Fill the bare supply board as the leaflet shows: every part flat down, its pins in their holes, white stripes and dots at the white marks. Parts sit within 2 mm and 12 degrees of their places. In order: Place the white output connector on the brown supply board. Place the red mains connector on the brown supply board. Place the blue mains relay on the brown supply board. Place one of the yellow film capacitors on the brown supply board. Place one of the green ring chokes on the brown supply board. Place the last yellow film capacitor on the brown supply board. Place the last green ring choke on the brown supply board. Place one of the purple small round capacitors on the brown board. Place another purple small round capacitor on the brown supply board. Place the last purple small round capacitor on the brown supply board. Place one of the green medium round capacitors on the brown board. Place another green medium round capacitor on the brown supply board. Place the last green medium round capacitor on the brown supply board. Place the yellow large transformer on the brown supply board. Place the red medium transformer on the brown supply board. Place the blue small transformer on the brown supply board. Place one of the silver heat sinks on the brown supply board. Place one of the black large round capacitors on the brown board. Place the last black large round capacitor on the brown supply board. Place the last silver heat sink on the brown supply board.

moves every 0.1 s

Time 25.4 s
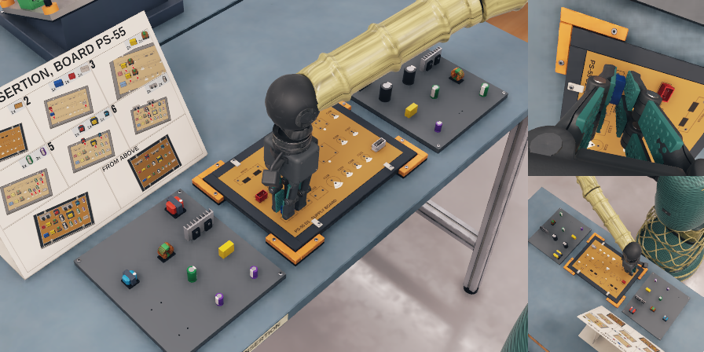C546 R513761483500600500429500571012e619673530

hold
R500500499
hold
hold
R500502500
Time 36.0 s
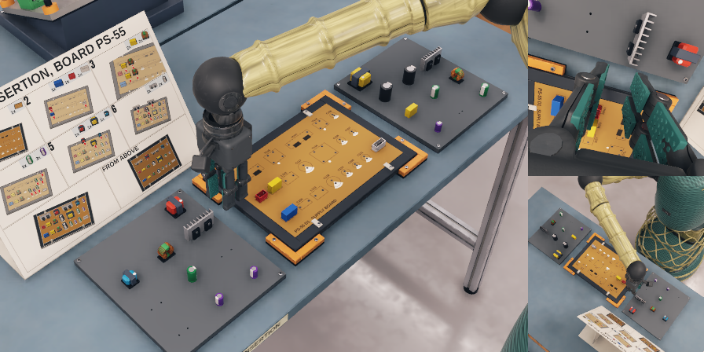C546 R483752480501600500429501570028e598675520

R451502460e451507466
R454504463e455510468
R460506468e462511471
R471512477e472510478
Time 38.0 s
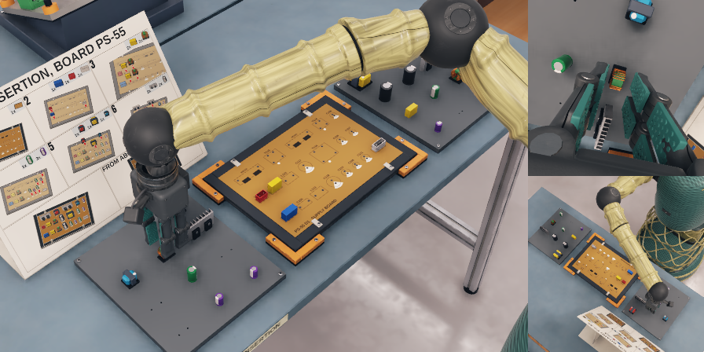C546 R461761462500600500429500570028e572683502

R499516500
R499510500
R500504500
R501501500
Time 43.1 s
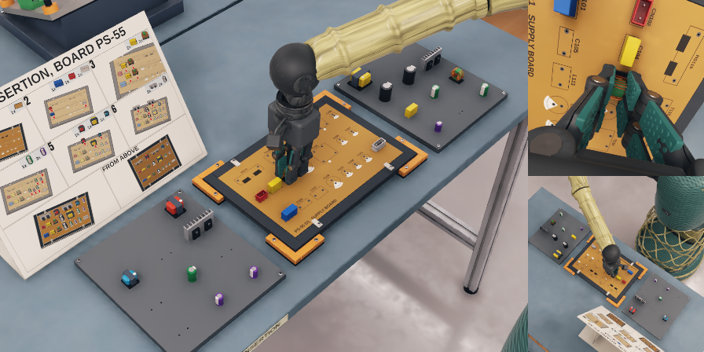C546 R514764506500600500429500571014e627679537

R500501500
hold
hold
hold
R500495500
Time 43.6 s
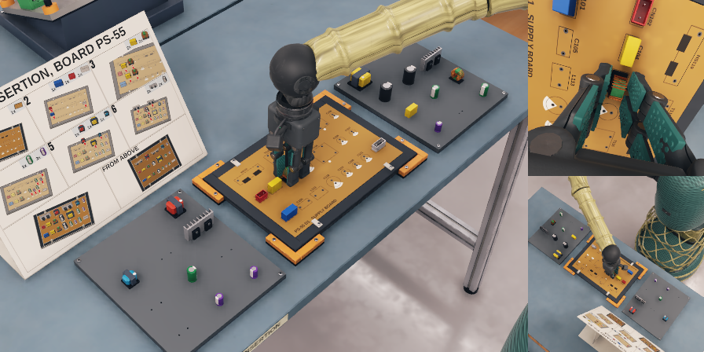C546 R514764506500600500429500571022e627679537

R500490500
R500483499e503495498
R501479500e504495498
R506479505
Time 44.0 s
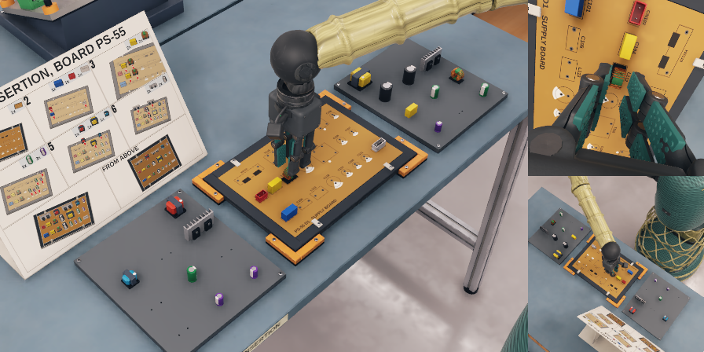C546 R515757507500600500429500571022e629677536

R514482510
R524489517
R532495524e536503510
R539497529e543508512
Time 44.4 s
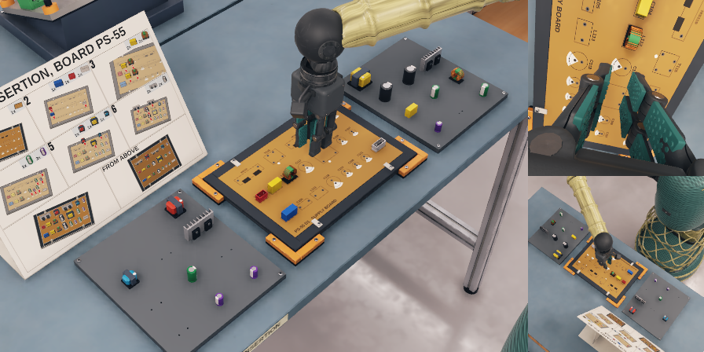C546 R527752515500600500429500571022e641676538

R544498532500500499503e548508511
R545499533e549509509
R545500533e549510507
R545502534e549512506
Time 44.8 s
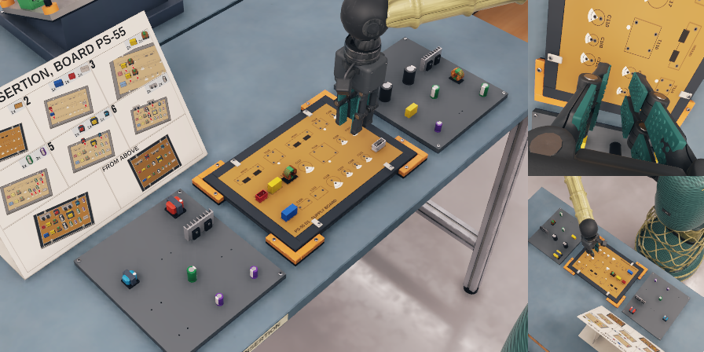C546 R546752530500600500429500571025e663680542

R545503534e548513504
R545505533e547514502
R544506533e545516501
R540505530e540514499
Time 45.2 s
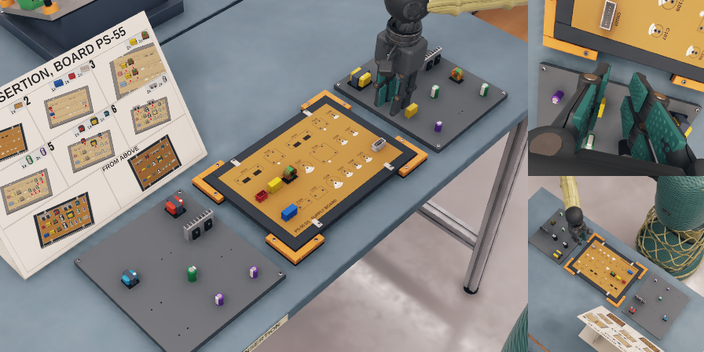C546 R566755545500600500429500571025e684687544

R536507526e535514498
R526511519e525512499
R517516513e515511501
R508513506
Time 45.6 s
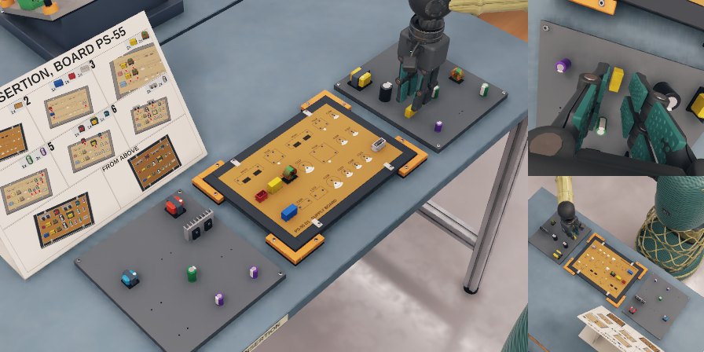C546 R577760553500600500429500571025e695693544

R502507502
hold
hold
hold
hold
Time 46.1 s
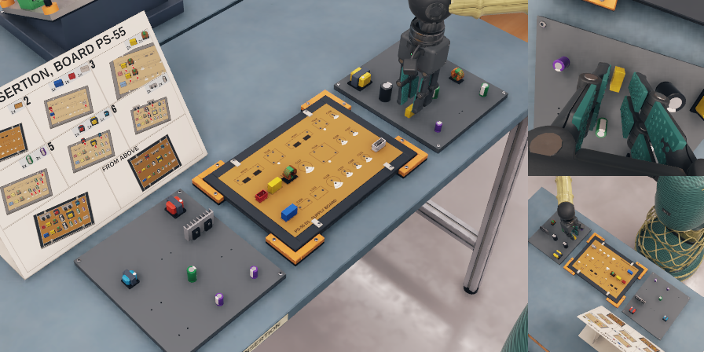C546 R577761553501600500429500571025e696694544

hold
hold
R498500499
hold
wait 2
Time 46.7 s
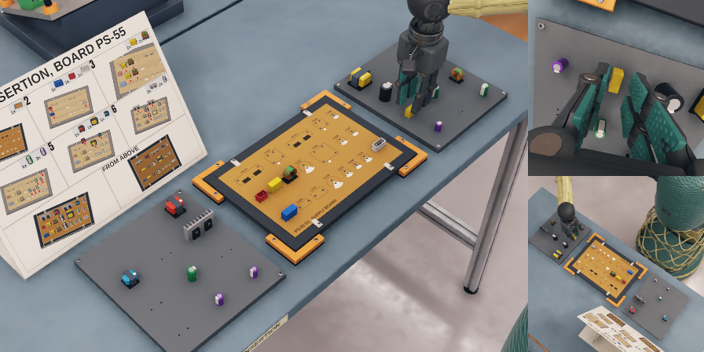C546 R576761553501600500429500571025e695694544

R501506500
R501512500
R501511500
R500507500
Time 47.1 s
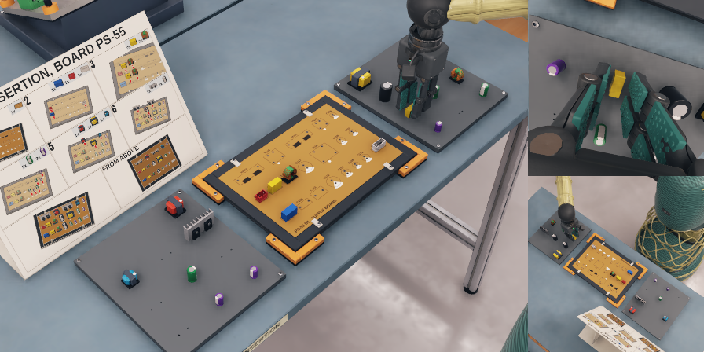C546 R577764553501600500429500571025e696695544

hold
R499501499
R500500499500500500475
hold
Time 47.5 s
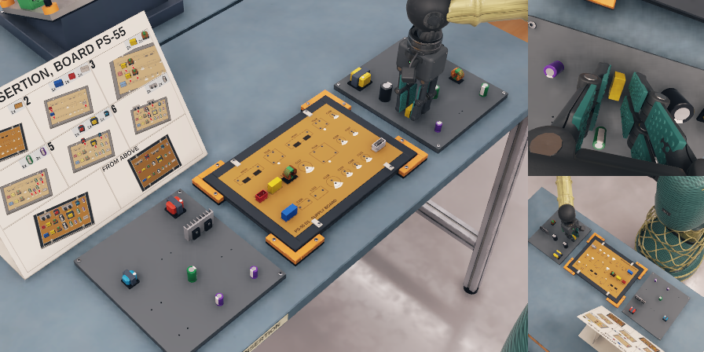C546 R577766553501600500429500571024e695695544

hold
hold
hold
hold
R499494500
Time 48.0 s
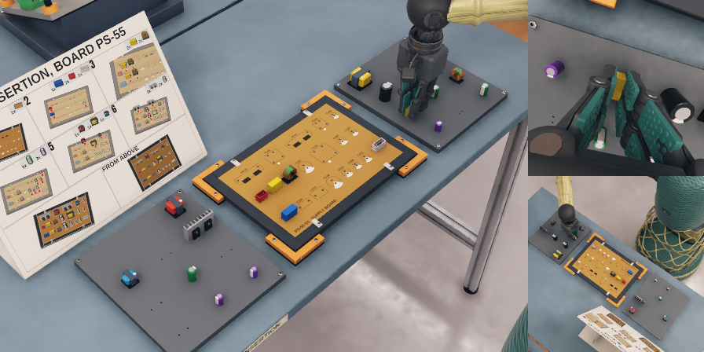C546 R577766553501600500429500571011e696695544

R498487499
R494482493e496495499
R488481485
R478484476
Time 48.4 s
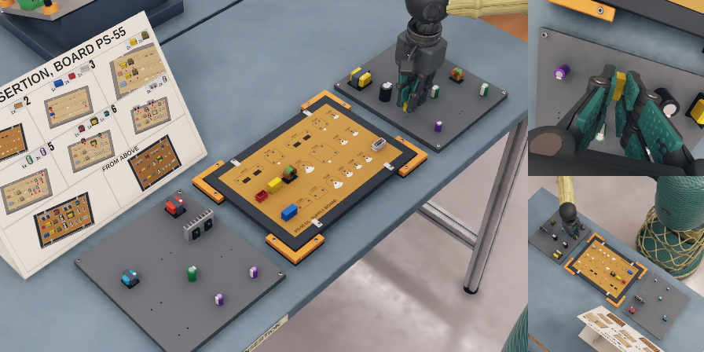C546 R574759550501600500429500571011e693692544

R470488467
R464493459e464484500
R460495456e459485500
R459497455e456485499
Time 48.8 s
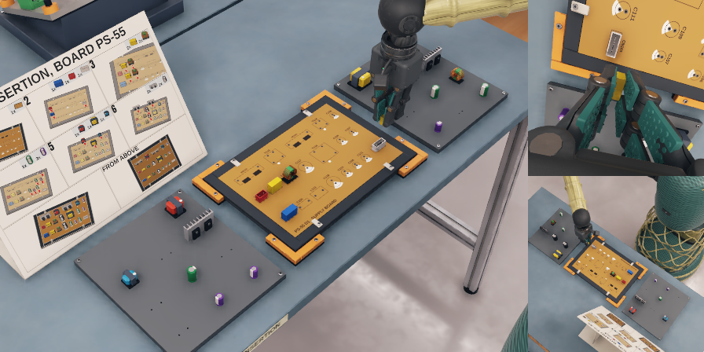C546 R559755533501600501429500571011e677684543

R459497454e455484497
R459498453e453485494
R459499454e452486492
R459500454e451487490
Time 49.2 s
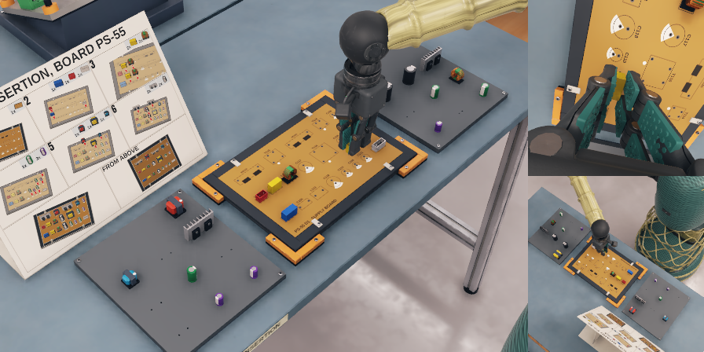C546 R541755513501600501429501571011e656677540

R459501454e451489489
R462502458e454492488
R467503464e460495489
R476509473
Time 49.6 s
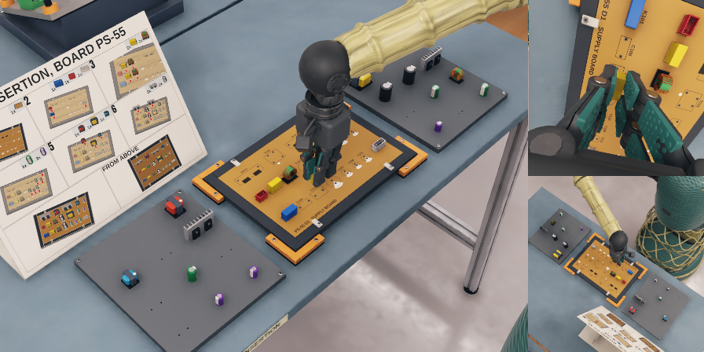C546 R525756495502600501429501571011e635673535

R484514483
R492513492
R498509498
hold
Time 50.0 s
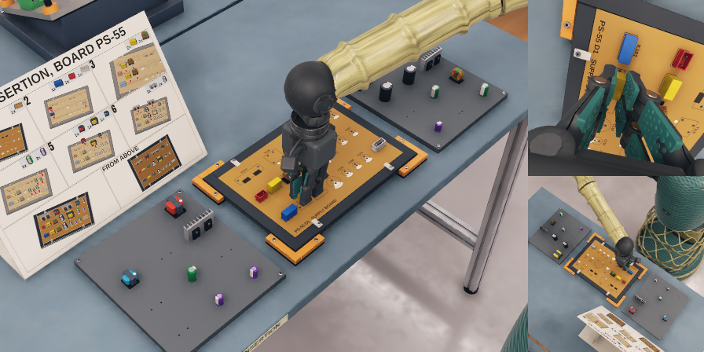C546 R521761490501600500429501571011e628674534

hold
R500500500
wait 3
R500500500
hold
R501500500
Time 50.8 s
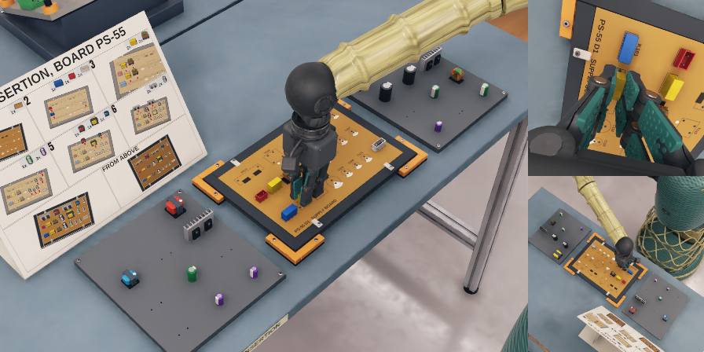C546 R521761490501600500429500571011e628674534

hold
R500500500
hold
R499501500
R499503500
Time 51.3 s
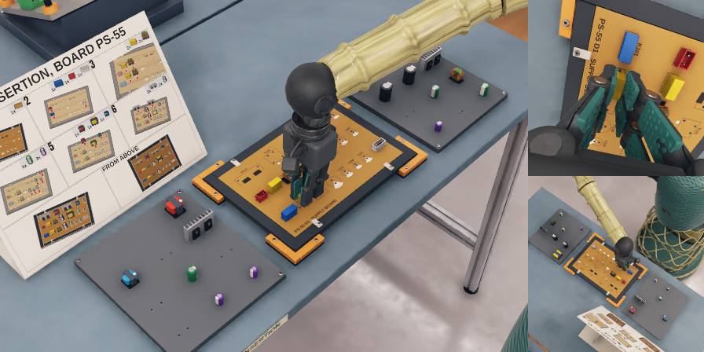C546 R521762490501600500429500571011e629674534

R500504500
R500503500
R500501500
hold
R500501500
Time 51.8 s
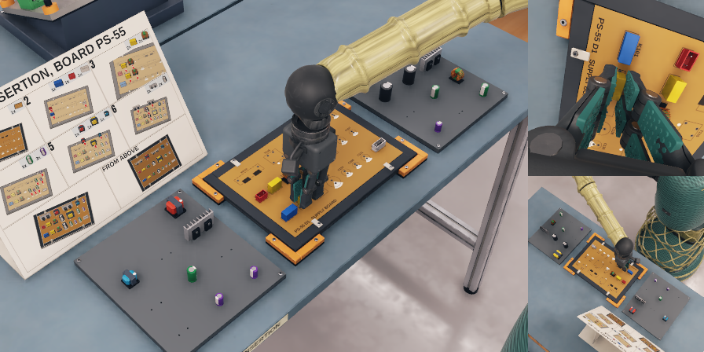C546 R521763490501600500429500571011e628674534

R500501499
R500502499
R500503500e499504502
R500504500
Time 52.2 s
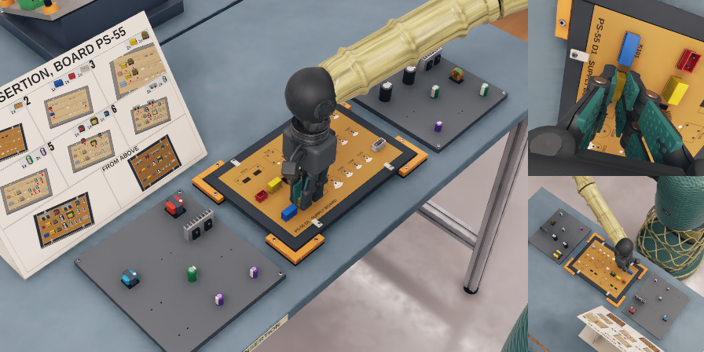C546 R521764490501600500429500571011e628675534

hold
hold
R500501500500500500510
R500501500500500500508
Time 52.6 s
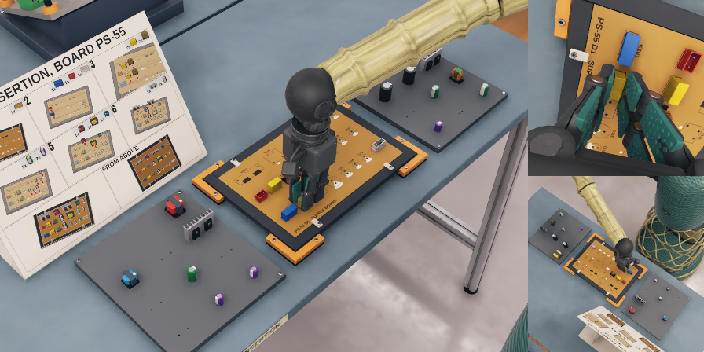C546 R521764490501600500429500571021e628675535

hold
R500500499
hold
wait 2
R500496500
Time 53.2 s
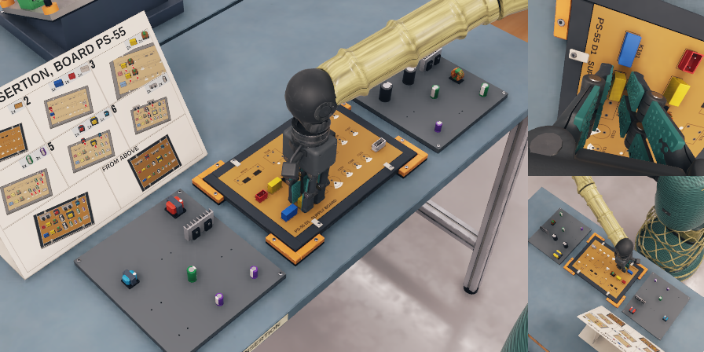C546 R521764490501600500429500571019e628675534

R500492500
R500488500
R501485500
R505483506500497500500e511498502
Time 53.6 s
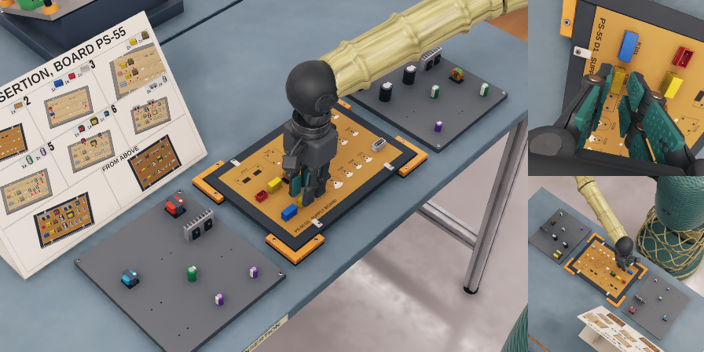C546 R521759490501600500429500571019e629673533

R512483513500493500500e519502507
R521488523500488500500e529506511
R529493531500484500500e538511515
R536496538500481500500e546516517
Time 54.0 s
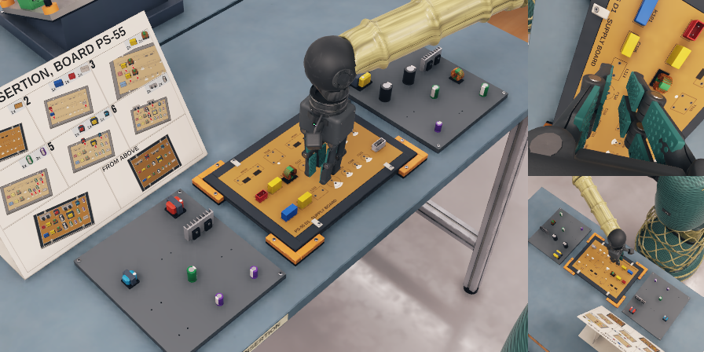C546 R528754498500600500420500560019e642676538

R539497543500479499503e549518516
R540498544500478499500e550519513
R540498543500478499504e548519510
R541498543500478499500e549520508
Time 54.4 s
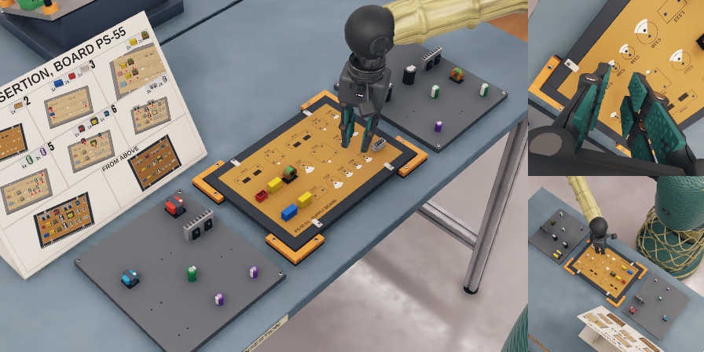C546 R547753519500600500404500528024e664684544

R541498544500478500500e548521506
R540499544501478500500e545521504
R540499544501478499504e542519501
R540500544501478499500e540519499
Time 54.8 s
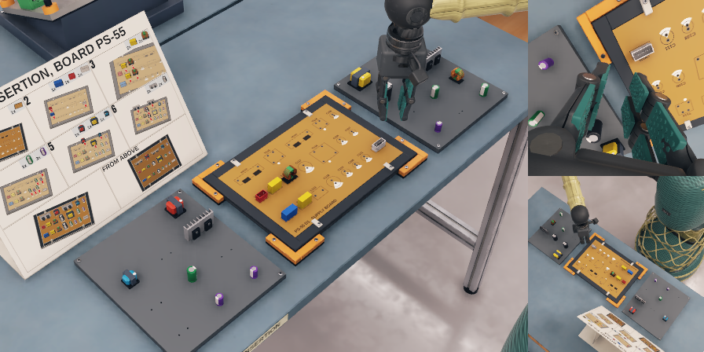C546 R565752539500600500400500494028e685694546

R540501544500478499500e539520498
R540501544500478499500e536520497
R540502544501478499500e534519496
R540502543501478499500e532518495
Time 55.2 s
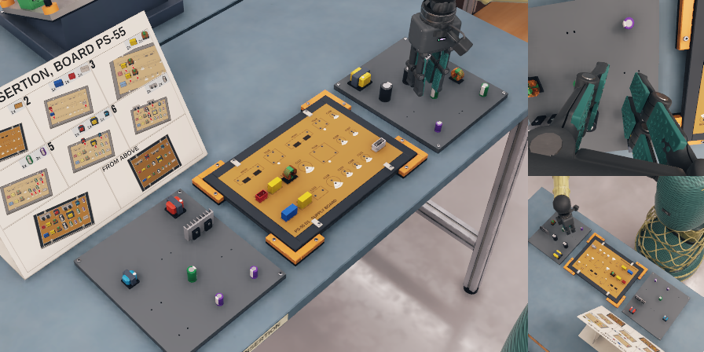C546 R583753558500600500408500461028e702703545

R539502543501479500500e529516494
R536503540501480500500e525515494
R531503535500482499500
R523508526500487499500
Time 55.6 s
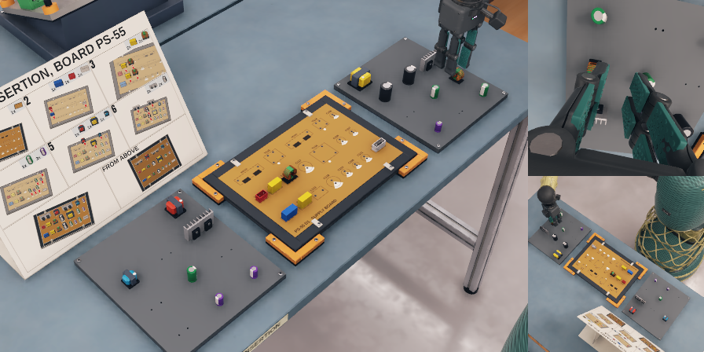C546 R599754576500600499424499435028e714710542

R515513516501492500500
R507512508501496500500
R501507502
hold
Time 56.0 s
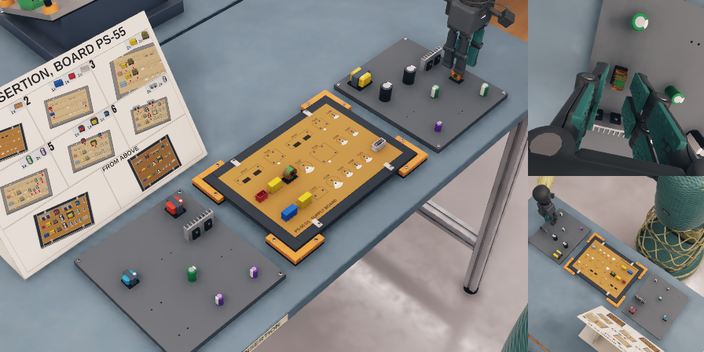C546 R603759581500600499429499429028e716712542

hold
hold
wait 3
R499499499
hold
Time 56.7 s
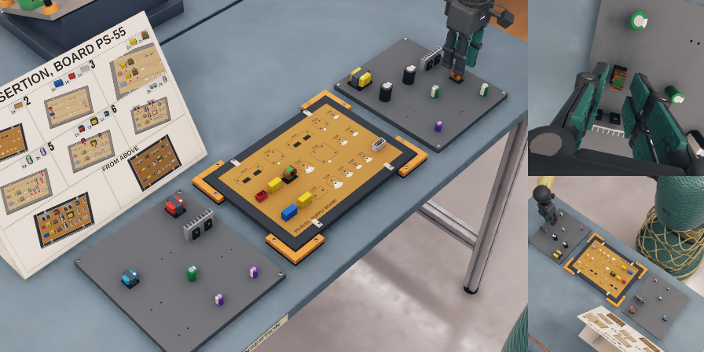C546 R603759581500600500429500429028e716712542

hold
hold
R499508499
R498516499
R498516499
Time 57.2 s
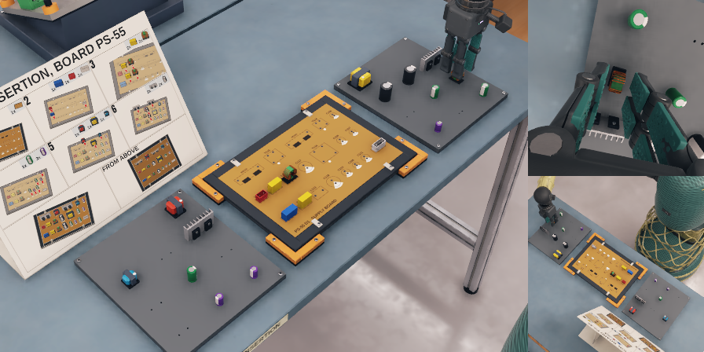C546 R602763580500600500429500429028e716713542

R499511499
hold
hold
R500499500500500500472
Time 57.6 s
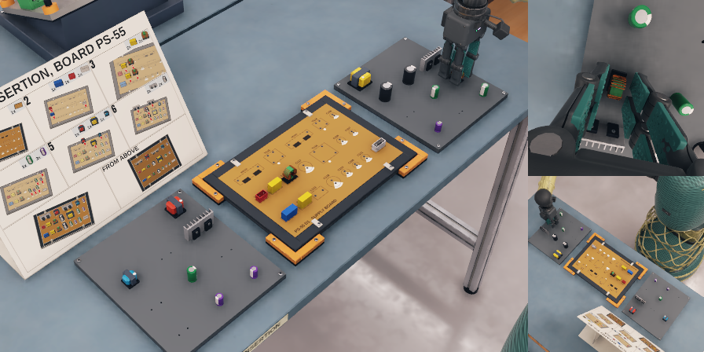C546 R602766580500600500429500429028e716713542

hold
hold
hold
hold
hold
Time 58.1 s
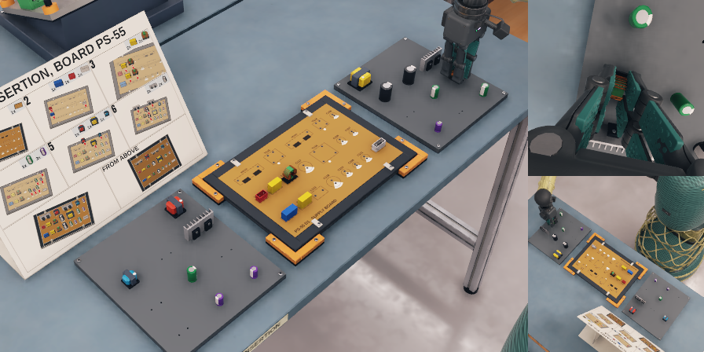C546 R602766580500600500429500429014e716713542

R500494499
R499486498e499498500
R493476492500503500500e495494501
R487471485500508499500e489488502
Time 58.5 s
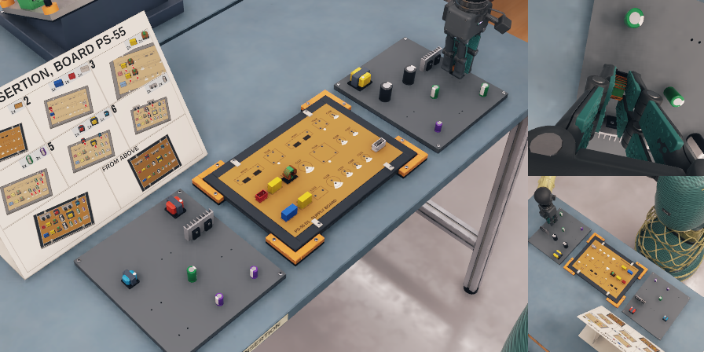C546 R601760579500600499428499431014e715712542

R478479476500513499500e485486503
R470492467500517500500e480487505
R463499461500521500500e476486506
R459499456500524500500e469484507
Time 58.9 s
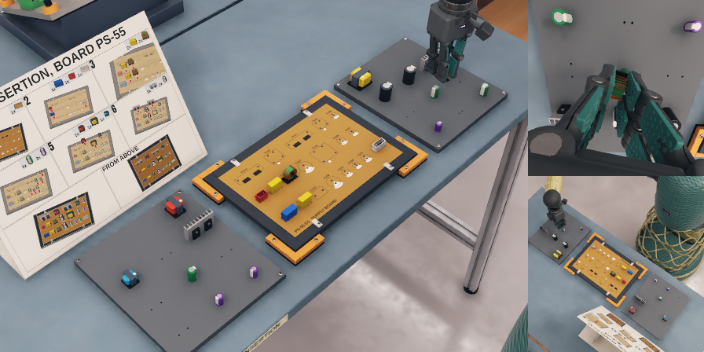C546 R589755566501600500413501451014e707706544

R458499453500525500500e467482506
R458499453500525501500e465482505
R458499454499524501500e463481504
R458499454499524501500e459479502
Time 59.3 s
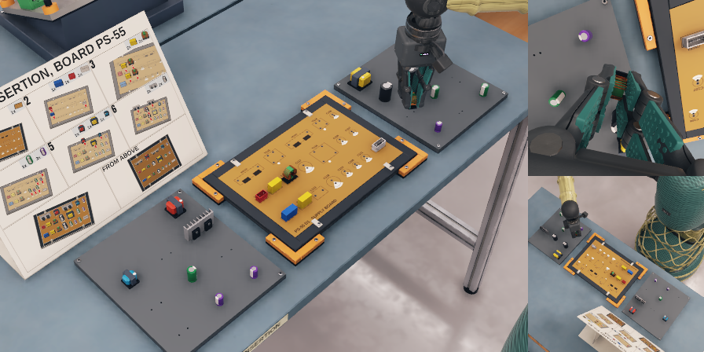C546 R573755548501600501401501483014e691697546

R458499454500525500500e457480501
R459499454500525500500
R458500454499525501500
R458500454499525501500e453479494
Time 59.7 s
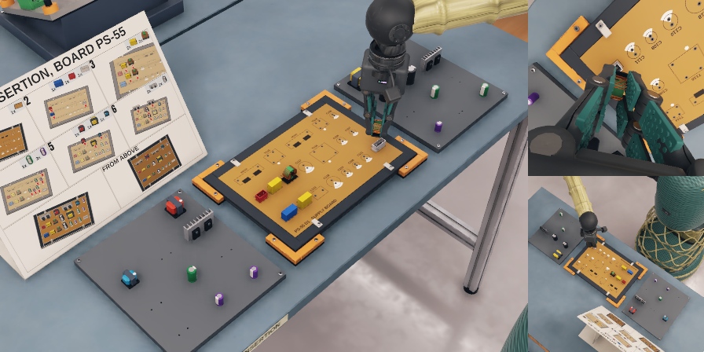C546 R555754528501600500402501521014e670687545

R458500454500525501500e450480492
R458501455500524501500e450480489
R462501458500522501500e454482487
R467502463500519501500e459485487
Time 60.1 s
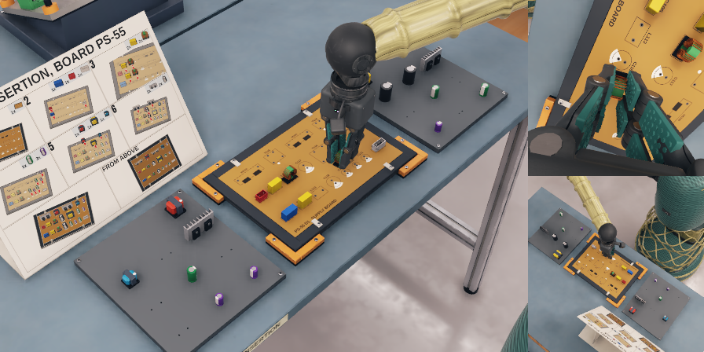C546 R536755506501600501419501558014e648678541

R475508473499515501500e468492491
R483514482499510501500e478498495
R492513492e488502498
R498508498500501500500e497503501
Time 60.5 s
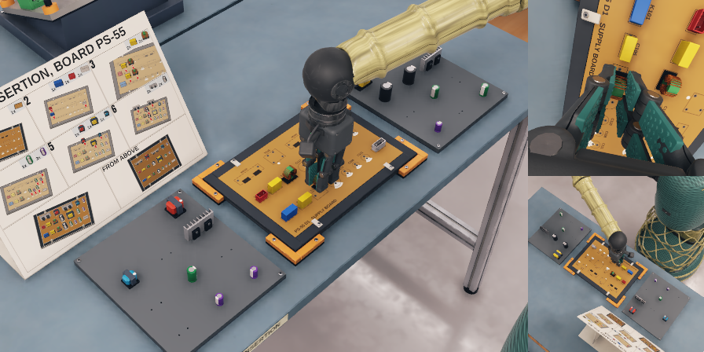C546 R528759497501600500429500570014e638676538

R500504500
R500503500
R500502500
hold
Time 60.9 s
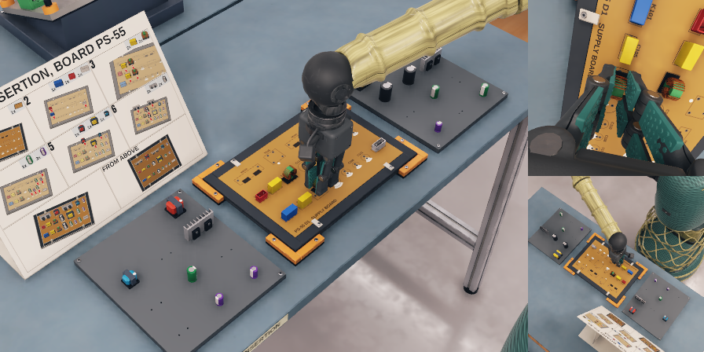C546 R528761497501600500429500571014e637677538

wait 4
R500500500
hold
hold
R500501500
R500503500
R500504500
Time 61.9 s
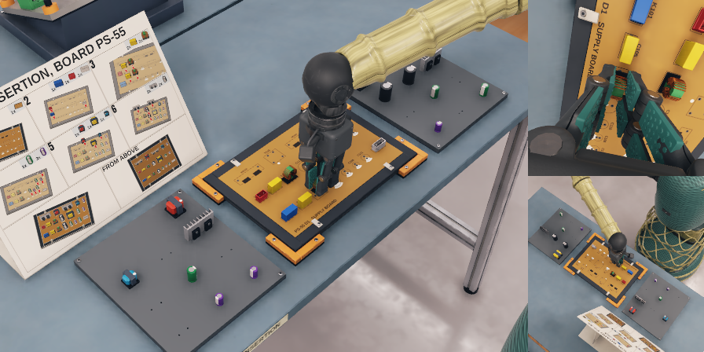C546 R528762497501600500429500571014e637677538

R500503500
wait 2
R500501499
hold
R500504499
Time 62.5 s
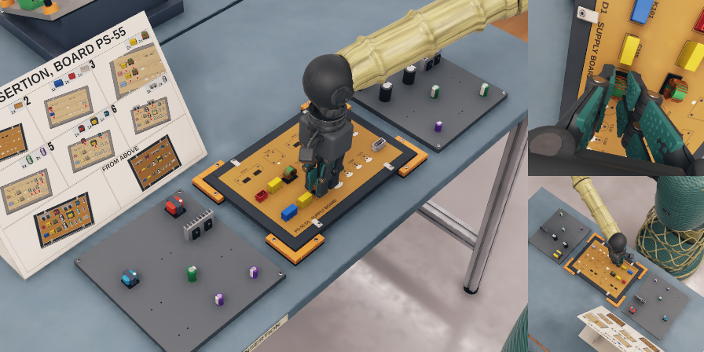C546 R528763497501600500429500571014e637677538

R500505500
R500503500
hold
hold
R500502500500500500510
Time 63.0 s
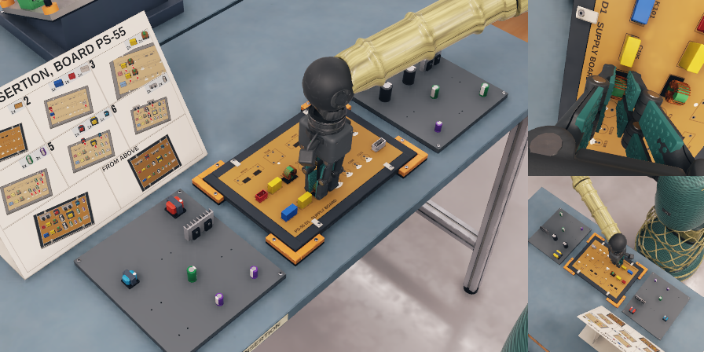C546 R528764497501600500429500571014e637678538

R500502500500500500508
hold
hold
hold
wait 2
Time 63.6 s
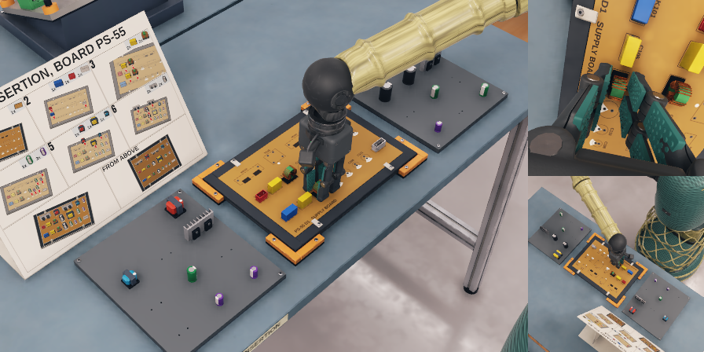C546 R528765497501600500429500571022e637678538

R500495499
R500490499
R500483500
R499479499500501500500e504494498
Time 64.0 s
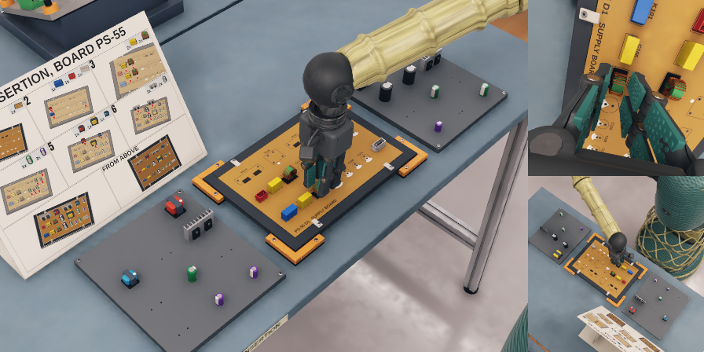C546 R528760497501600500429500571022e638676537

R495479494500505500500
R490483488500510500500
R482489477500517500500
R475495469500523500503e469484480
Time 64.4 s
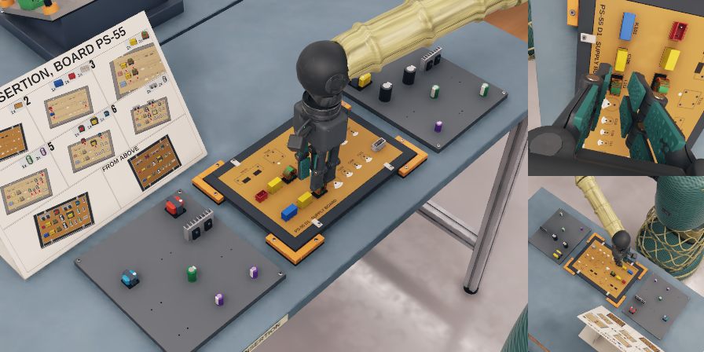C546 R524753492500600500441500581022e633670533

R469498463500528500503e462483475
R467498460500531500500e459480470
R466499458500533500500e459479466
R466501458500533501500e460481464
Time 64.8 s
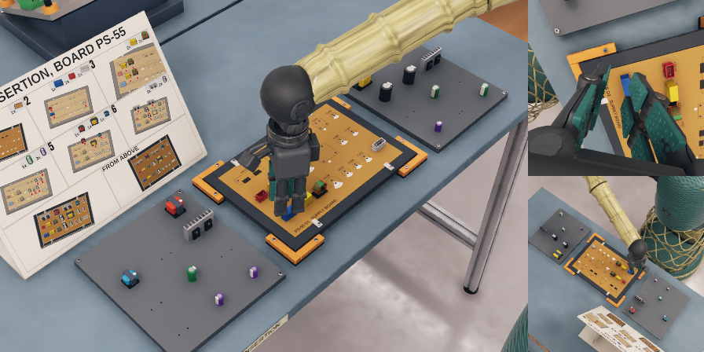C546 R511752477501600500477500597025e615662520

R466502458500532501500e461483461
R467503458500532501503e461485459
R466504458500533501500e462487457
R466505459500533501500e463489456
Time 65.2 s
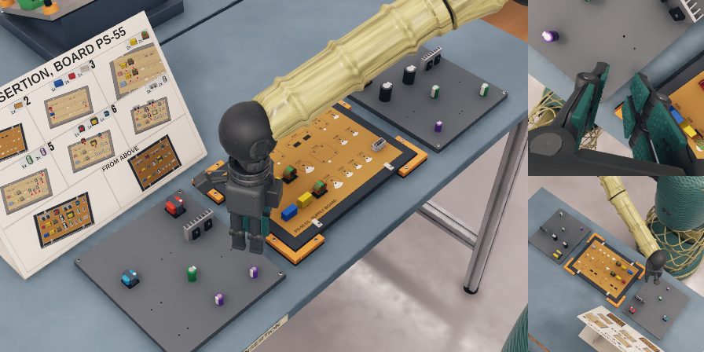C546 R495754456501600501534499594028e597655501

R470506463500529501500
R474507467499525501500
R480512476499519501500
R486516485500513501500e483504483
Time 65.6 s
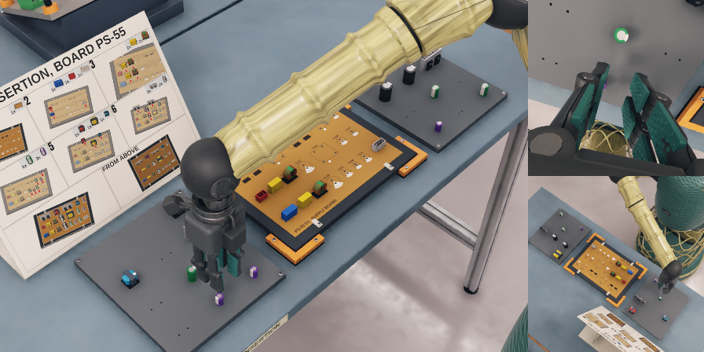C546 R483757442501600500567499575028e585653484

R494513493500507501500
R498507498
hold
hold
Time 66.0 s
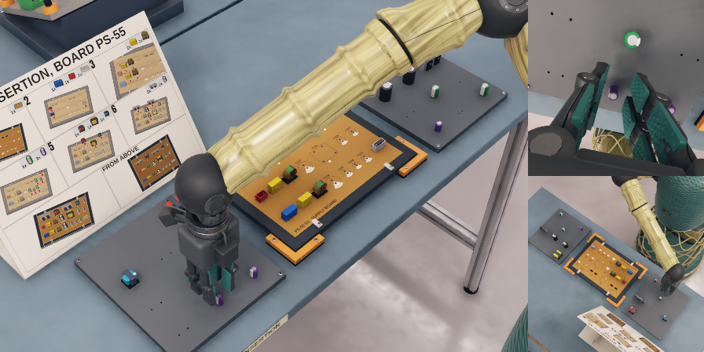C546 R481761440500600500571500570028e582654482

hold
R501506500
R501512501
R500512501
